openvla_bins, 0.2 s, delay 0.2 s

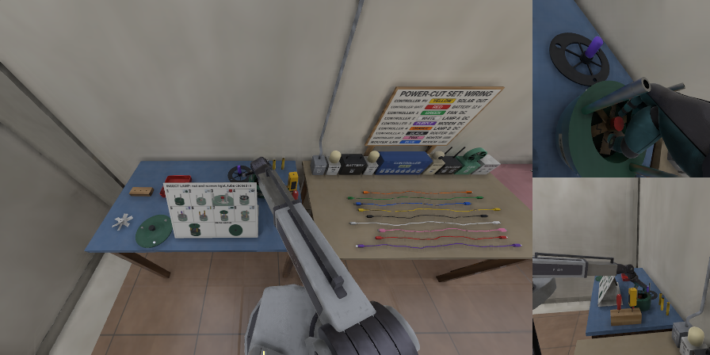R -20 10 1046, 18 69 70, -10 -69 72, 19, tips 15 21 122, 15 74 123, 6 36 87, -9 32 78, -19 32 70. Base. Camera 893, 0 -64 -77

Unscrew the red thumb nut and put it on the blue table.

128 128 128 128 128 128 17 128 130 128 128 126 128 128 128 128 128 128 128 128 128 128 128 128 128
